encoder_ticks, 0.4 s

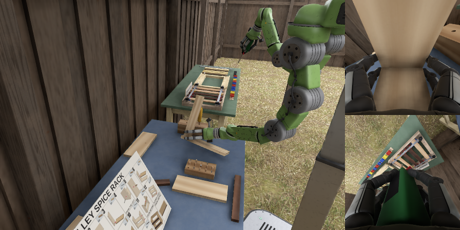R joints 25 21 69 54 117 152 20, 591 -435 517, 44 -19 -88, 33 94 -4, 18, tips 19 -16 145, 18 18 145, -18 18 145, -18 -18 145. L joints -20 -19 28 57 76 43 -19, 566 182 91, 90 31 -30, 18 -90 -39, 93, tips 18 54 147, 18 -55 147, -18 -55 147, -18 54 147. Torso joints 834. Base. Camera -143 1146 790, 60 -67 -43, -74 -67 3
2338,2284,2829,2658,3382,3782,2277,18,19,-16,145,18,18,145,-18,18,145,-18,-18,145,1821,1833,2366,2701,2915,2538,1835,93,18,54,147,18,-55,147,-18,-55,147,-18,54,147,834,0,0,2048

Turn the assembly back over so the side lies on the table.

2338,2283,2833,2656,3380,3785,2274,3,18,13,128,18,-24,119,-18,-24,119,-14,23,120,1844,1865,2320,2698,2971,2459,2028,78,18,7,137,18,13,126,-18,13,125,-18,-13,125,835,0,0,2048
